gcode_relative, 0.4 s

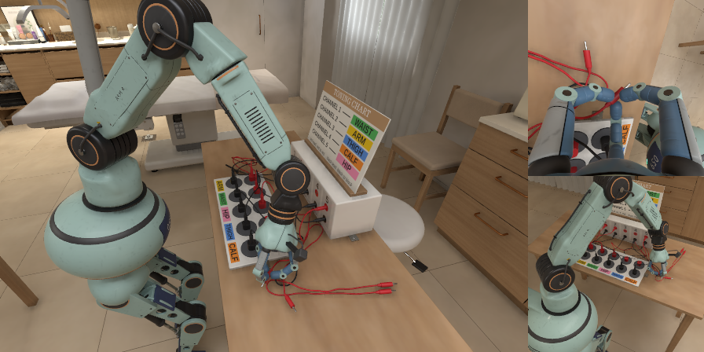R 320 -334 60, -27 -27 -92, -93 32 18, 11, tips 0 -11 133, 12 7 131, -12 7 132. Base. Camera 232 -704 612, 18 80 -57, 97 -24 -2

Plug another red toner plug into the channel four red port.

G91 G1 X26.5 Y-11.7 Z31.9 A-8.0 B0.5 C24.7 S0.0
M100 (index) 0.0 -1.0 -0.4
M100 (middle) -0.9 -0.3 0.3
